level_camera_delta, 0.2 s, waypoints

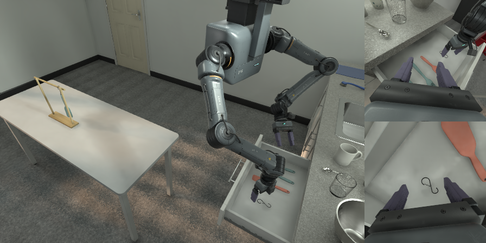R 417 999 650, 0 100 0, 90 0 44, 92. L 572 828 857, 6 57 -82, -100 0 -8, 60. Base. Camera 1050, 0 62 79, 100 -1 0

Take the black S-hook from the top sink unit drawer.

R500534501500500501464 L500500500500499501500 B500500500
